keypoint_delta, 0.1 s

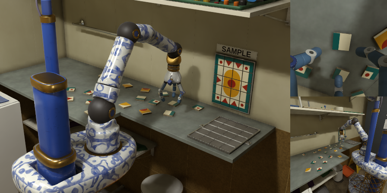R 141 754 1753, -1 100 -2, -72 0 69, 74, tips 0 -45 146, 39 23 147, -39 22 146. Base. Camera 838, 0 39 92, 100 -1 0

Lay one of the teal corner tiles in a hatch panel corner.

R549515519503500503503500503t500500500i500500500m499500501 B500500500
